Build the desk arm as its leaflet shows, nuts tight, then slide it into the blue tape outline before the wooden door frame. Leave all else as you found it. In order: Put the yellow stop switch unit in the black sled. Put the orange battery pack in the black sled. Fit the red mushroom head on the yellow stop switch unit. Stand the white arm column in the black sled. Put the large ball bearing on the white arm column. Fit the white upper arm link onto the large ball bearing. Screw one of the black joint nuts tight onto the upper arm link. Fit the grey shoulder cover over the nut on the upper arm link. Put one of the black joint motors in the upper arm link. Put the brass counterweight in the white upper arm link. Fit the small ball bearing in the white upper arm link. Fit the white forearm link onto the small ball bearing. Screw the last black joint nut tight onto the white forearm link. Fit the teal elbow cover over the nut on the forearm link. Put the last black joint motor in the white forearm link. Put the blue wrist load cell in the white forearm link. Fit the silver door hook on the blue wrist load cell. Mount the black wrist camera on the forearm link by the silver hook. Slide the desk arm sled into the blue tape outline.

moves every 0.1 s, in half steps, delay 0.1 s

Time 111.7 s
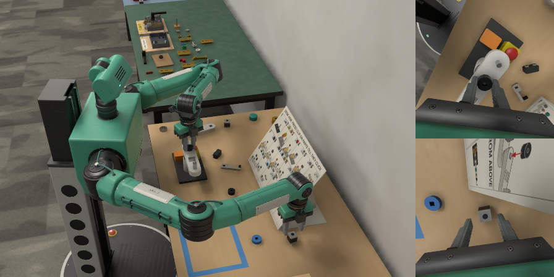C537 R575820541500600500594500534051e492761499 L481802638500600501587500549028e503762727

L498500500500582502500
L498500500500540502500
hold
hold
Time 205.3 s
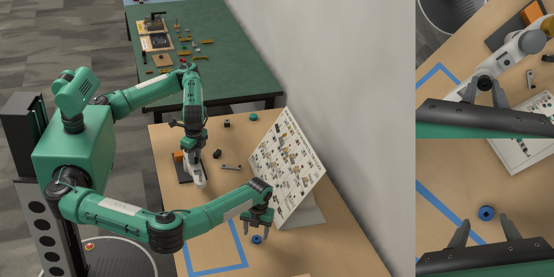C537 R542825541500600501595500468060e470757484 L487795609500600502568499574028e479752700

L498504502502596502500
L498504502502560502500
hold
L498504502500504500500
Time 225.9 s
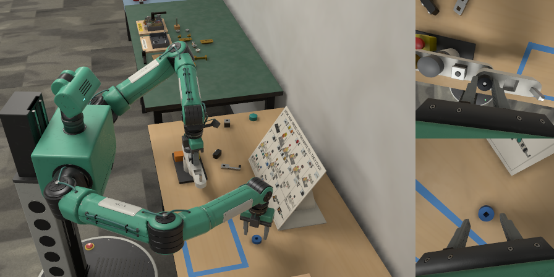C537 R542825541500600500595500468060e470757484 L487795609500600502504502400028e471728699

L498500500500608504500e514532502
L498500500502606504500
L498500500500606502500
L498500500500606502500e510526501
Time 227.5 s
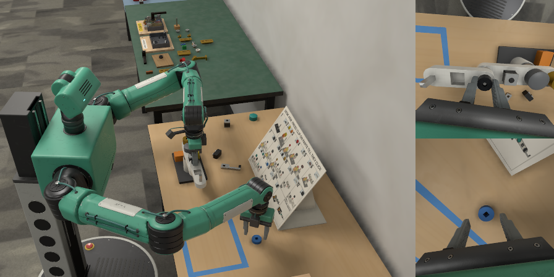C537 R542825541500600501595500468060e470757484 L487796609500600501511499599028e478750700

L498500502502608502500
L498500502502608502500e507520491
L498500502502606502500
L498500502502606502500e506518495
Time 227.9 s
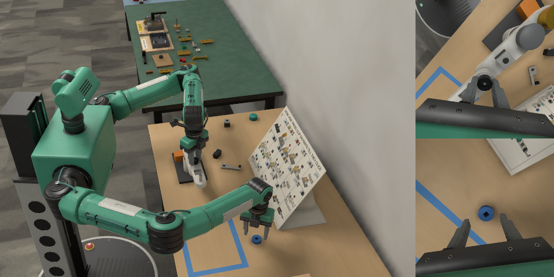C537 R542825541500600501595500468060e470757484 L487796609500600501581499559028e479755700

L498500502502582502500
L498500502502538500500
hold
L498500502500500500500
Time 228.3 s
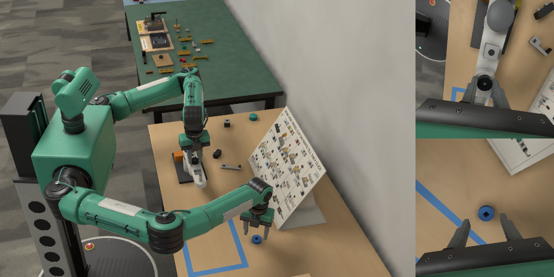C537 R542825541500600501595500468060e470757484 L487796609500600502597500525028e480756699

hold
L498500502502498500510
hold
L498500502500500500500
L498498500
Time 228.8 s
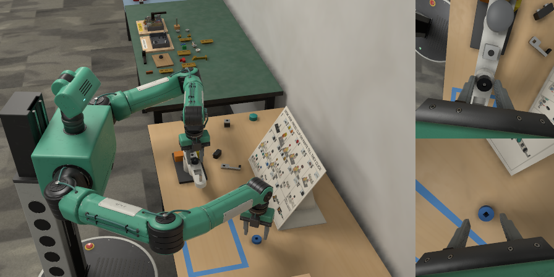C537 R542825541500600500595500468060e470757484 L487796609500600502597500525038e480756699

L498498498500476500500
L498498498500432498500e498488500
L498498500500404496500
L498498502500394498500e494478503
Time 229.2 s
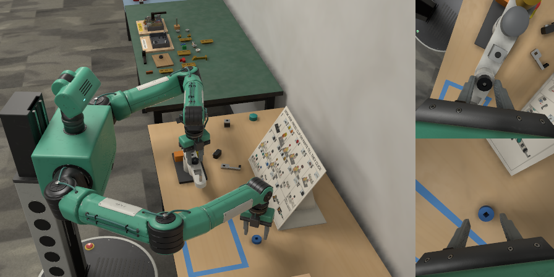C537 R542825541500600500595500468060e470757484 L488796609500600502583499556038e480755699

L498498500500394498500
L498498500502396498500
L498498500500396498500
L498498500500396498500e494480503
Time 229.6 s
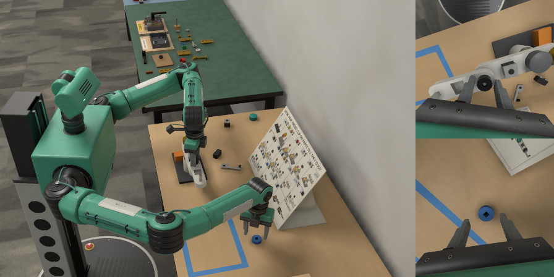C537 R542825541500600500595500468060e470757484 L488796609500600502506498600038e479750700

L496498500500394498500
L498498500500394498500
L498498500502396498500e496480498
L498498502502394498500
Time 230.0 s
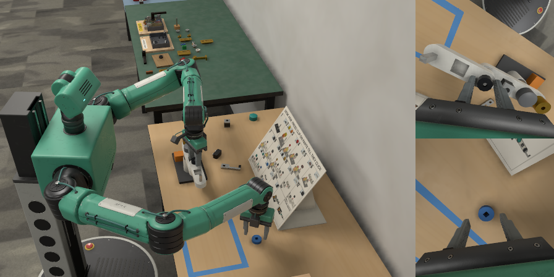C537 R542825541500600500595500468060e470757484 L487796609499600502432498573038e477745700

L498496500500396496500
L498498500500394498500e494478499
L498498500500394498500
L498498500500396498500
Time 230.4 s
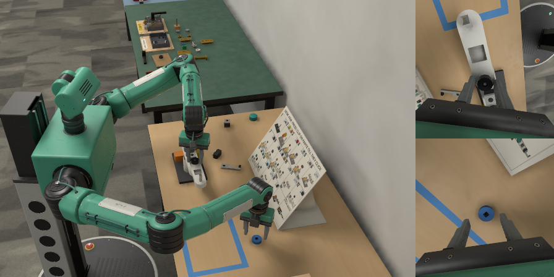C537 R542825541500600500595500468060e470757484 L488796609500600502401499511038e476741700

L498498500500396498500e494478497
L498500500500396498500
L498498500500394498500e491474495
L498498500500396498500
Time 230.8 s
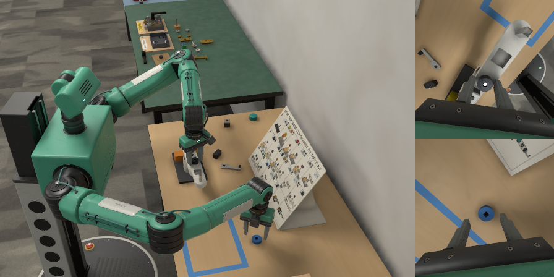C537 R542825541500600500595500468060e470757484 L487796609500600502430501428038e474735700

L498498500500396498500
L498498500500394498500e491474493
L498498500500394498500
L496498500500396498500
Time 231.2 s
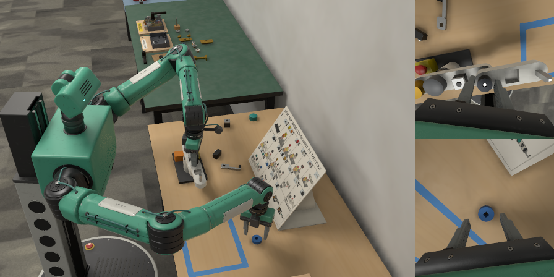C537 R542825541500600500595500468060e470757484 L487796609500600502504502400038e471729699

L498498500500396498500e489470491
L498498500500396498500
L498496500500396498500
L498498500500394498500e487470487
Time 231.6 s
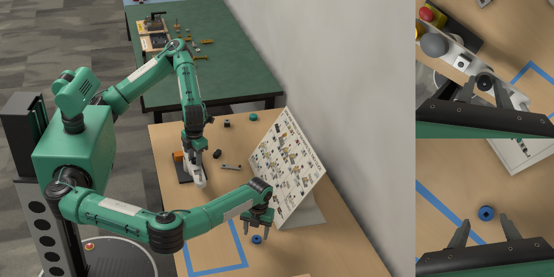C537 R542825541500600500595500468060e470757484 L487796609500600502575502434038e468722697

L498498500500414498500
L498498500500448498500
L498498502500476500500
L498498502500492500500
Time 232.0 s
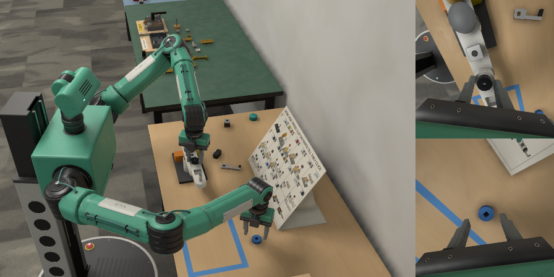C537 R542825541500600500595500468060e470757484 L487796609499600502596501473038e466718696

L498498500
hold
L498500500500502500462
hold
